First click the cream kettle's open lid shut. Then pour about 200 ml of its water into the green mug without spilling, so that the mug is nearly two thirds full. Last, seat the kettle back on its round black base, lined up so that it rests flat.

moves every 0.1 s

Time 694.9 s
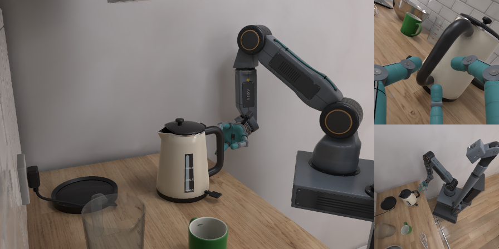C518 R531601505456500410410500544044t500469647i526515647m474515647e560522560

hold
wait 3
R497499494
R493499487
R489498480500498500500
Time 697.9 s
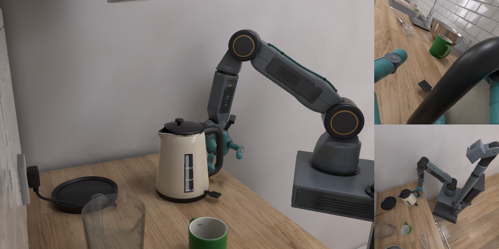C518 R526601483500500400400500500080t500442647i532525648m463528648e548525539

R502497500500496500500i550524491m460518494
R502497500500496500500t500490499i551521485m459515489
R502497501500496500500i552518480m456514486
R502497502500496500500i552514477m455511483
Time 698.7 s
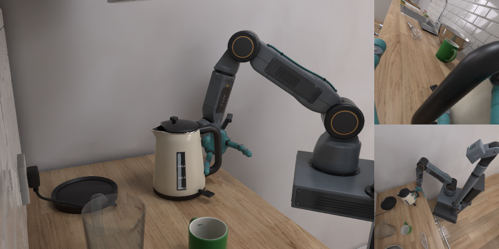C518 R527600483510500400401501490127t500421647i548547651m450547651e547526538

R502494500499499502500i555503473m447504473
R502492500500499504500i555501473m447503473
R501489501500499505500i556500473m448501473
R502487501500499507500i558498474m449500474
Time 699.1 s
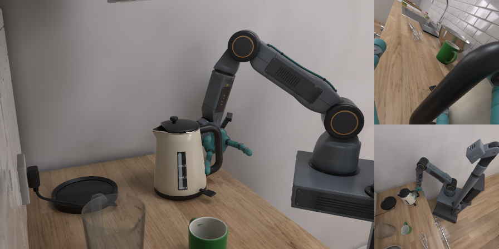C518 R527599483511500401401500489124t500421647i543545651m447544651e548525538

R502485501499499509500i560498473m450501474
R502483501499498511500i563497473m451502474
R501482501499498512500i565495473m451504474
R501482500499498512500i567494472m451504473
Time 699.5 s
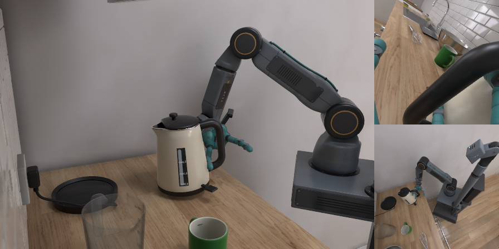C518 R527595483513499401401495487120t500421647i539546651m445535651e549523537

R501483500500498511500i569493472m451504474
R502487500500499510500i569493471m451504473
Rm450506473
Ri570494471
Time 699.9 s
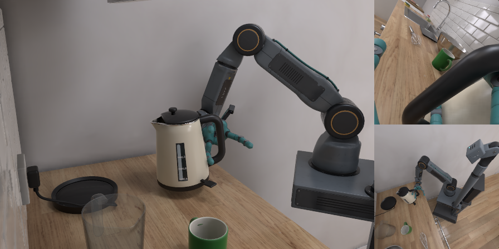C518 R527591483515499401402489486118t500421647i538545651m445531651e551520537

R501496501i571494470m449509473
R501496501500500505500m449510472
hold
Ri572494469
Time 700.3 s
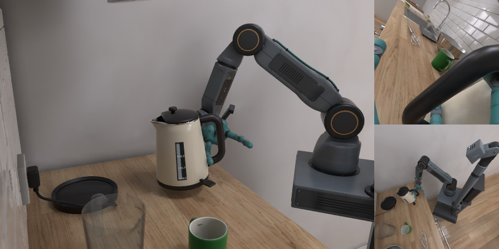C518 R527591483514499401402489486120t500421647i538546651m442532651e551520537

Ri572494469m451509472
R504496497501499504500m451510472
R508494493501497503500
R515490486501495501500
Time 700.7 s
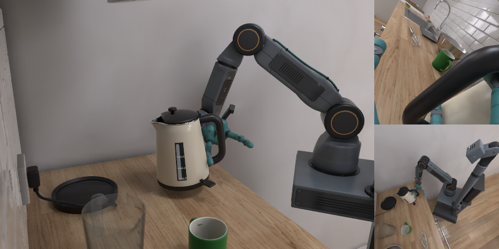C518 R528591483515499401402490485123t500421647i538548651m440533651e551520536

R522487478501492499500i573493469
R529484470501490496500m454508472
R535481463502487494500m455508473
R538479458503486493500
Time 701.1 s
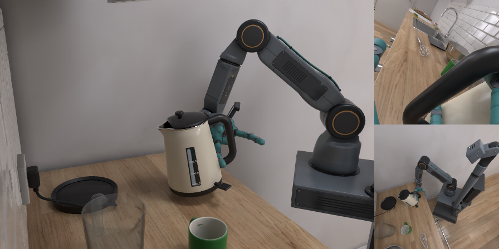C518 R536587474525498403403499475124t500421647i539550651m440533651e553516530

R540478455504485493500m455508473
R541478453505484493500
R540478452505484493500m455508474
R539478451506483493500i571491469
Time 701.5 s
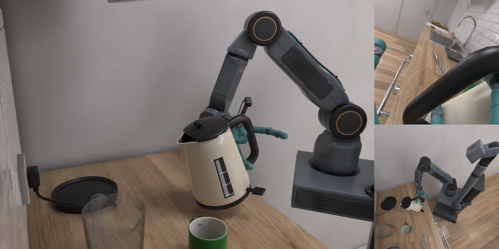C518 R549581460541499409410513459123t500421647i539550651m441533651e557510517

R538478451506483493500
R536478451506484492500i571490470
R532478452507485492500
R522479458508487491500m455508474
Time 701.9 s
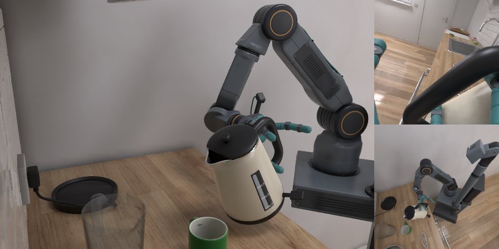C518 R562575444557500418421528445123t500421647i538549651m441534651e563506504

R508480468510491490500
R494481476511495488500m455508474
R485483481511498487500i571490470
R481485483511499487500
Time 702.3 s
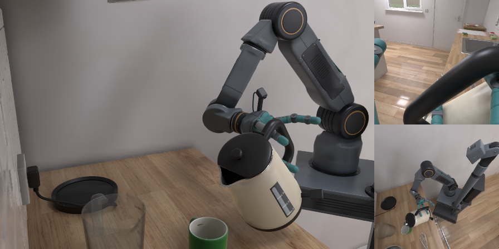C518 R563570435564500423432547444124t500421647i539550651m441535650e566506497

R480487484511499487500
R481488485511499488500i570489471m454506474
R483489487510500488500
R485489488510500489500
